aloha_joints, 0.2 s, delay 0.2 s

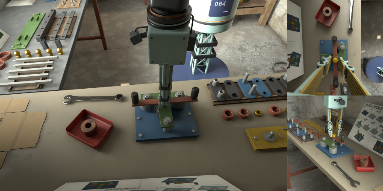R joints 28 51 89 0 41 71, 800 -404 123, 0 0 -100, -99 16 1, 34. Torso joints 166. Camera 1179 -469 562, -65 0 -76, 6 100 -5
[0.484, 0.887, 1.548, 0.002, 0.712, 1.246, 0.20, 0.166]

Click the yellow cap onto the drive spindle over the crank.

[0.488, 0.826, 1.556, 0.002, 0.765, 1.242, 0.34, 0.166]
